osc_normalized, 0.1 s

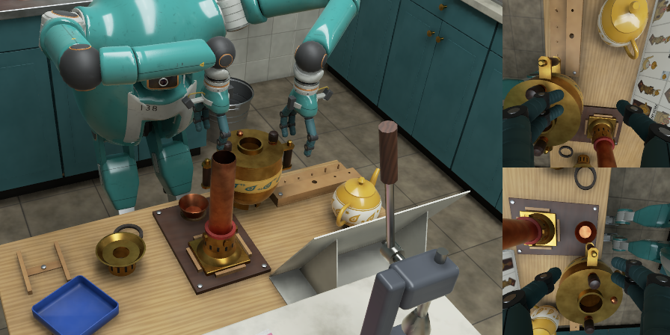R 382 33 268, -9 -1 -100, -99 -10 9, 68, tips 0 -43 145, 12 42 147, -12 42 146. L 456 237 251, -3 -1 -100, 100 2 -3, 72, tips 0 51 146, 12 -38 147, -12 -39 147. Base. Camera 1564 -532 1163, -69 40 -60, 45 89 7

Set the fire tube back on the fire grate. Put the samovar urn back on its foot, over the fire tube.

[-0.039, 0.011, -0.089, -0.003, 0.012, -0.034, -0.09, 0.000, 0.000, 0.000, 0.000, 0.000, 0.000, 0.000, 0.000, 0.000, -0.116, 0.064, -0.039, -0.011, 0.035, -0.017, 0.10, 0.000, -0.016, 0.000, 0.000, -0.017, 0.000, 0.000, -0.024, 0.000, 0.000, 0.000, 0.000]
